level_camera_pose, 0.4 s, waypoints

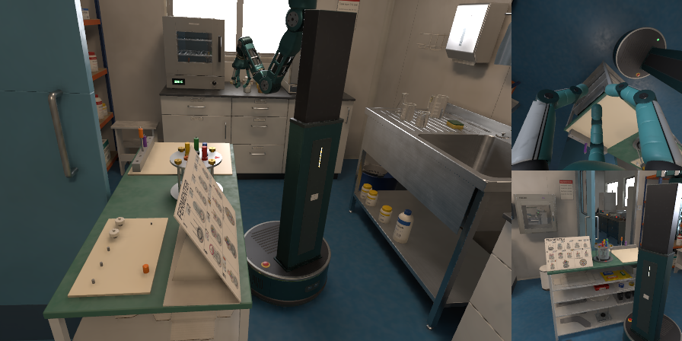R -72 356 1898, 0 100 0, 32 0 -95, 32, tips 0 -24 153, 21 12 152, -21 12 152. Base. Camera 655, 2 43 90, 100 -5 0
R482589724500600500532500405032t500500500i500500500m500500500 B500500500

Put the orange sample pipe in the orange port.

B504500613
